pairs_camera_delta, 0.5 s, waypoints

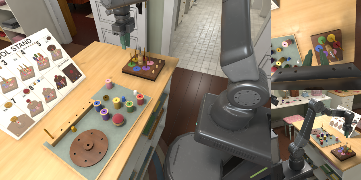R -47 -223 751, 7 70 71, 57 -61 55, 22. Base. Camera 541, -6 -70 -71

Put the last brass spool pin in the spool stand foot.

position x=-102 y=+121 z=-100 rotation rx=-0.1 ry=+0.1 rz=+0.0 | base forward=+0 left=+0 turn_left=+0.0
